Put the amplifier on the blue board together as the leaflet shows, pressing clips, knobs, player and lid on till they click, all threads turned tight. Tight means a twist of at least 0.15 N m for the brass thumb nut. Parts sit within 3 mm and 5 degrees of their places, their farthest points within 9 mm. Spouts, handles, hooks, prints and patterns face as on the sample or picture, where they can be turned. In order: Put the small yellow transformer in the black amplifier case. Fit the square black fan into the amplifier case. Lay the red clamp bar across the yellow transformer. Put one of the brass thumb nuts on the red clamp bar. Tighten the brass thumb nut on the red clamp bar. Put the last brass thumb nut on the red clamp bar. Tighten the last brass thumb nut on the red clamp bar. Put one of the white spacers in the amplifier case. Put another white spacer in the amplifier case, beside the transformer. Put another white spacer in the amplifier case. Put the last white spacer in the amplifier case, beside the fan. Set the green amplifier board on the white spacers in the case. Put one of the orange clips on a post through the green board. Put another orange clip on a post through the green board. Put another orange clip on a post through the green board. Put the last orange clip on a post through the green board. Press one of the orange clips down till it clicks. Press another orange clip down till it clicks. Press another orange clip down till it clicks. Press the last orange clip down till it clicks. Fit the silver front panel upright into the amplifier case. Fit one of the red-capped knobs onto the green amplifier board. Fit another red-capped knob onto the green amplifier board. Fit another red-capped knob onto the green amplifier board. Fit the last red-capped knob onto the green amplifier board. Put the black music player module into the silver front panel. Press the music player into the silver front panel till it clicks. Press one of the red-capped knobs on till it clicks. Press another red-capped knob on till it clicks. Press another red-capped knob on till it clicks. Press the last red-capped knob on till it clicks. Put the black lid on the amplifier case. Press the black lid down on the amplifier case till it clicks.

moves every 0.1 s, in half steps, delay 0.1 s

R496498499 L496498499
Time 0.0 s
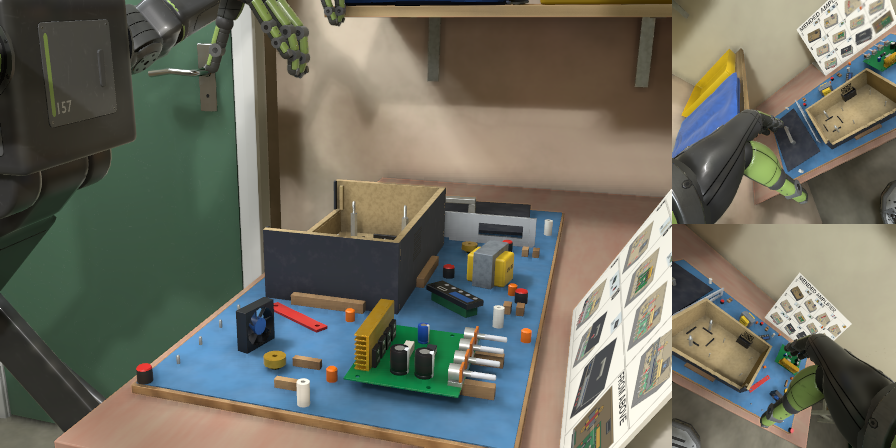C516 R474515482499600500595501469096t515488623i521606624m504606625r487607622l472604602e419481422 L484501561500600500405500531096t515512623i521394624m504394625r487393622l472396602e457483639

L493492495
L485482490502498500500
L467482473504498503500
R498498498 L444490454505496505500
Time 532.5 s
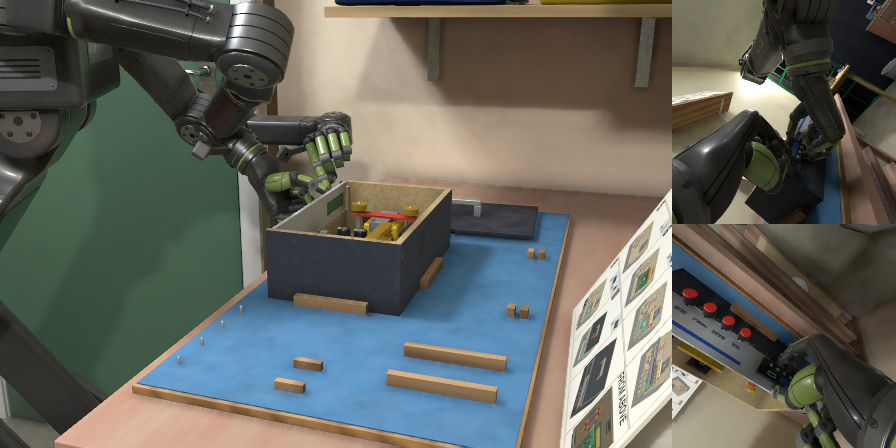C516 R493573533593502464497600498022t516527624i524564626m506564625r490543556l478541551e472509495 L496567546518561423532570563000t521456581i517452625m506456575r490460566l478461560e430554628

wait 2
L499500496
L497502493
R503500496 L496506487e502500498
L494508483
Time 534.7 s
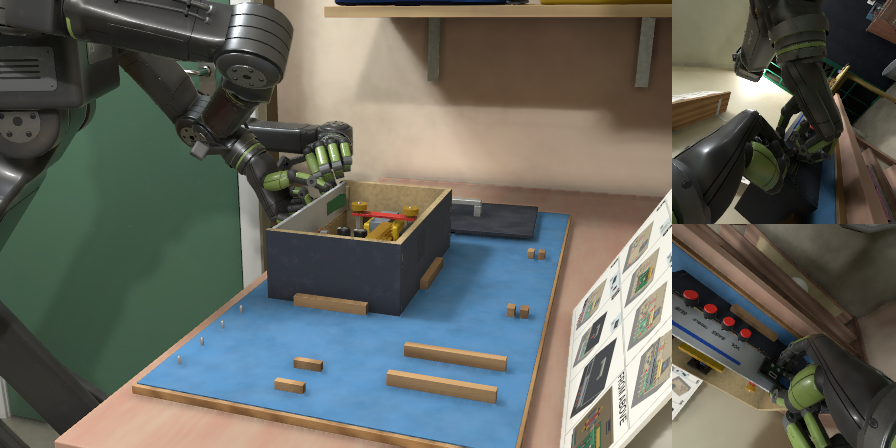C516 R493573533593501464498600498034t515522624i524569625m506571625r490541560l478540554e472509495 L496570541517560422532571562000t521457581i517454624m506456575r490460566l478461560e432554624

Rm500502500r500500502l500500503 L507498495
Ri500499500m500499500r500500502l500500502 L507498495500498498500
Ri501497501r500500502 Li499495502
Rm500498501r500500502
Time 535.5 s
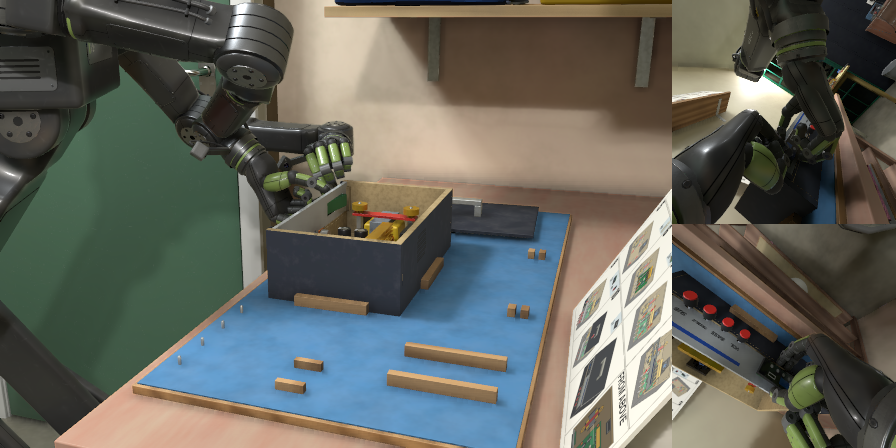C516 R493573533593502464497600498034t516522624i524571625m506571625r490541565l478539560e472509495 L496570541518560422532571563000t521456581i517453624m506456575r490460566l478461560e432554624

hold
Li499494502
hold
R496500499
R494500499
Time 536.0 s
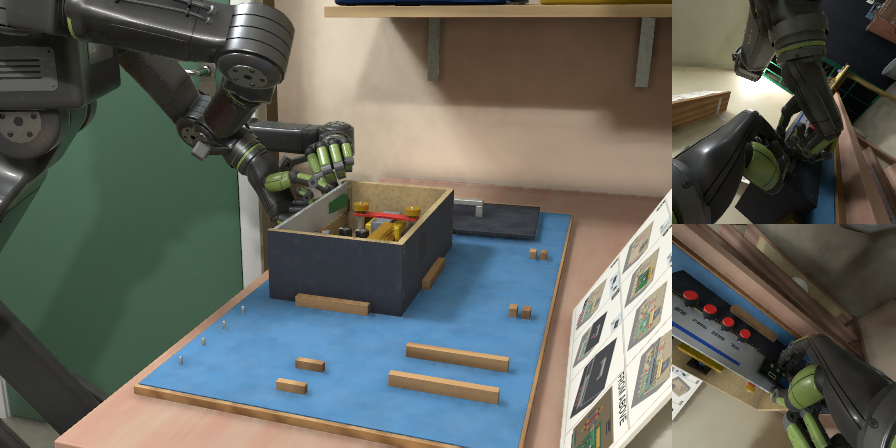C516 R493573533593502464497600498034t516522624i524571625m506571625r490540566l478539560e472509495 L497570541518560422532571563000t521456581i517452625m506456575r490460566l478461560e432554624

R490498501 Li498494502
R486498502
R482496501
R482492497
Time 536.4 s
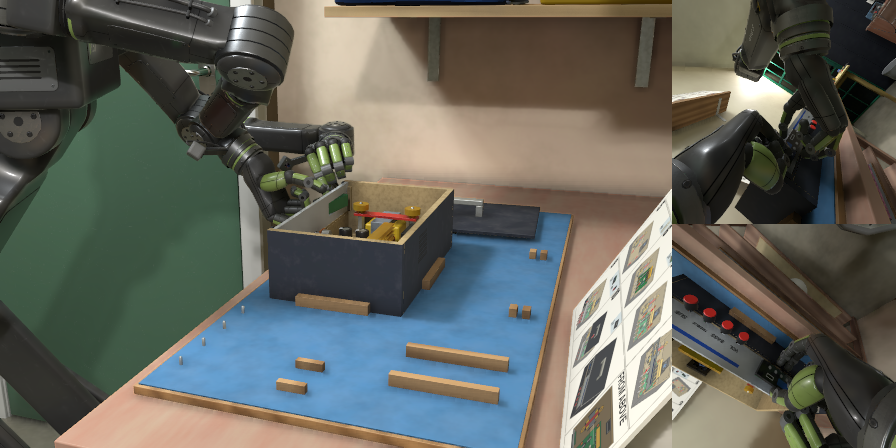C516 R490573534593502464497600498034t516522624i524571625m506571625r490540566l478539560e472510496 L497570541518560422532571563000t521456581i517452624m506456575r490460566l478461560e432554624

R487486494
R491480489
R494476485
R494478485
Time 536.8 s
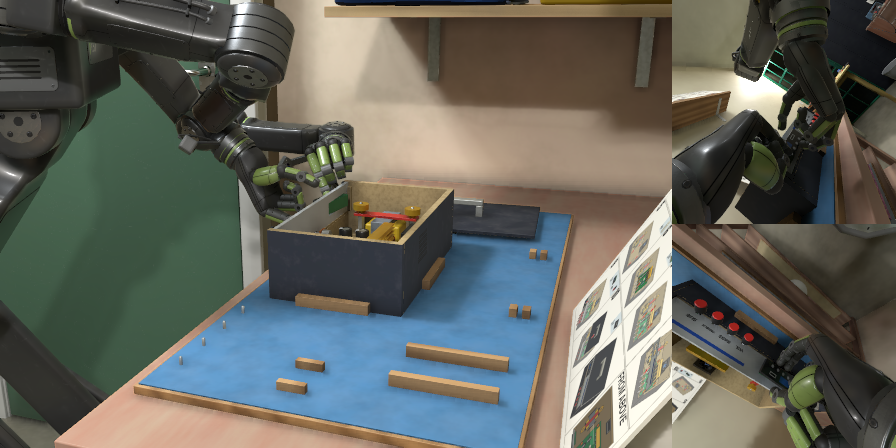C516 R488570532593502464497600498034t516522624i524571625m506571625r490540566l478539560e473508495 L497570541518560422532571563000t521456581i517452625m506456575r490460566l478461560e432554624

R498482486
R503488490
R507494493
R507498493
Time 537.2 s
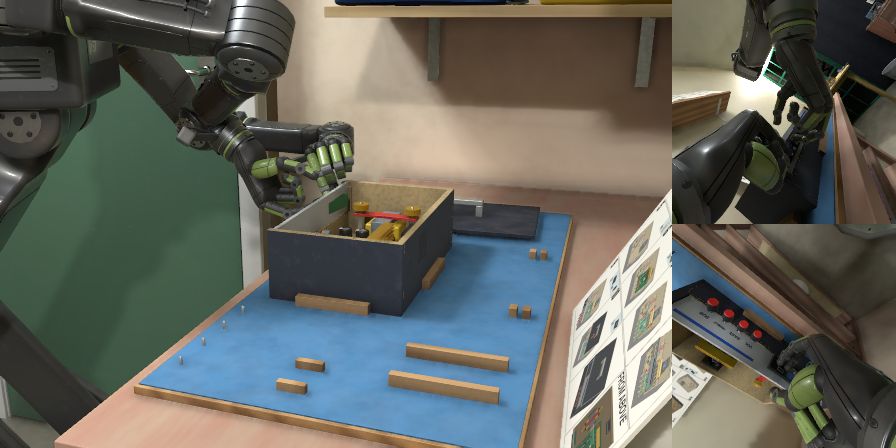C516 R489567530593502464497600498034t516522624i524571625m506571625r490540566l478539560e473507493 L497570541518560422532571563000t521456581i517452625m506456575r490460566l478461560e432554624

R509498493
R509498493i500500501 L501498496
R511498493
Ri499500501
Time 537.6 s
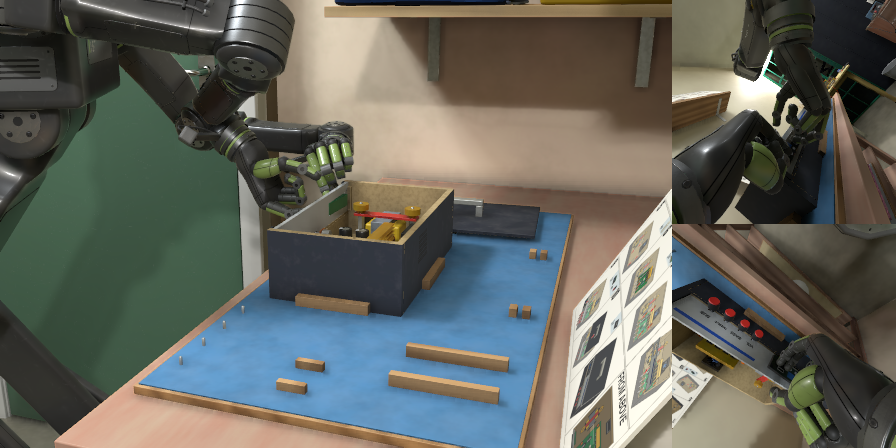C516 R490567529593502463497600498034t516522624i524571625m506571625r490540566l478539560e473506492 L496570541518560422532571563000t521456581i517451625m506456575r490460566l478461560e431554624

hold
Ri499500500 Li499495501
hold
Li498494501
L503496496i499498500
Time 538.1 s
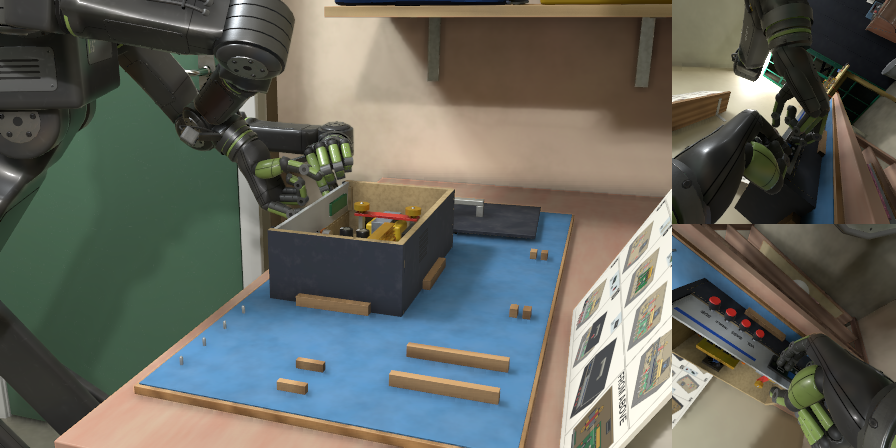C516 R490567529593502463497600498034t516522624i524571626m506571625r490540566l478539560e473506491 L496570541518560422532571563000t521456581i517450625m506456575r490460566l478461560e431554623

R502498498 Li499499500
R494496497 Li500501500
R483492494500502498500 L500496498i500502500
R474488484504504499500 Li499498501
R469480473508508497500 Li500503499
